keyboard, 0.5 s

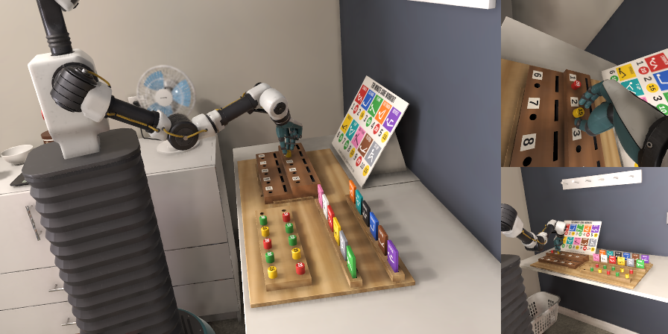R 62 581 1482, 0 100 -3, 45 3 89, 28, tips 15 24 125, 23 67 125, 7 68 125, -10 42 57, -22 41 52. Base. Camera 1574, -5 39 92, 99 12 0

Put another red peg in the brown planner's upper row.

> a9 r31 s86 z2 thumb 0 1 0 ring 0 -1 5 little 1 -2 5
